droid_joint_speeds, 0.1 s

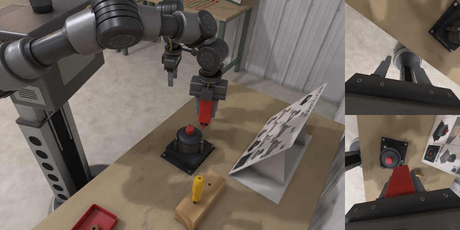R joints 118 -6 -130 67 -60 42 -107, 610 -47 1089, 1 0 -100, 100 2 1, 42. L joints 112 30 -109 126 -73 11 4, 430 201 1033, 0 0 -100, 0 -100 0, 59. Torso joints 774. Base. Camera 662 -694 1616, -19 74 -65, 97 26 2

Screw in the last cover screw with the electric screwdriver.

[0.07, 0.02, 0.01, 0.08, 0.01, -0.01, -0.07, 0.71, 0.01, 0.00, 0.01, 0.05, 0.00, -0.01, 0.04, 0.46, 0.001, 0.000, 0.000, 0.00]
